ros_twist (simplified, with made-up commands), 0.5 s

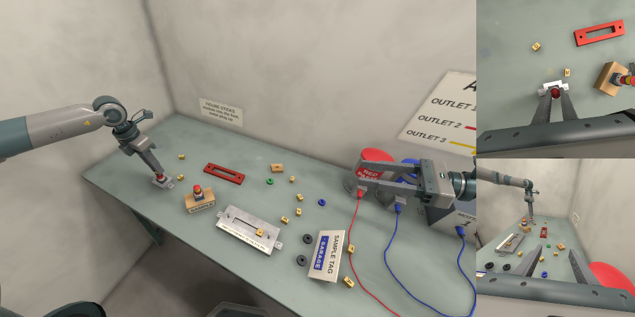R 537 -309 1034, 37 88 -31, 92 -39 0, 69. L 549 379 929, 8 -17 -98, -40 -91 13, 21. Base. Head 8 44. Camera 136 11 1436, 71 10 -70, 14 -99 0

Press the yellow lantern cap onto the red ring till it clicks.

right_twist: {linear: {x: 0.000, y: 0.000, z: 0.000}, angular: {x: 0.00, y: 0.00, z: 0.00}}
right_gripper: {position: 0.069}
left_twist: {linear: {x: -0.003, y: 0.001, z: -0.005}, angular: {x: 0.04, y: -0.35, z: -0.01}}
left_gripper: {position: 0.000}
cmd_vel: {linear: {x: 0.000, y: 0.000}, angular: {z: 0.000}}
head: {pan: 0.00, tilt: 0.00}
